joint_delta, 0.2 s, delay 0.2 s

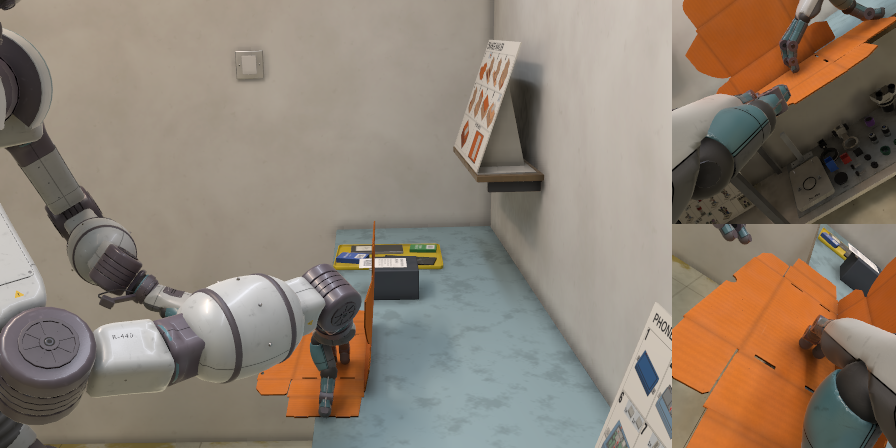R joints 51 42 -42 93 76 -63 -50, 667 -180 757, 4 0 -100, 25 97 1, 119, tips 21 -45 129, 30 159 130, 6 161 131. L joints 30 47 -67 132 -24 -67 72, 432 63 745, 27 -7 -96, -94 19 -28, 35, tips 73 -128 92, 37 -177 119, 6 -189 126. Torso joints 495. Base. Camera 504 -1457 1388, 14 96 -24, 99 -15 -3

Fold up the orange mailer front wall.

R514491480488469481524500t499502501i500500500m496495505 L418452482354184603682501t501501500i500500500m500501500 B500500500
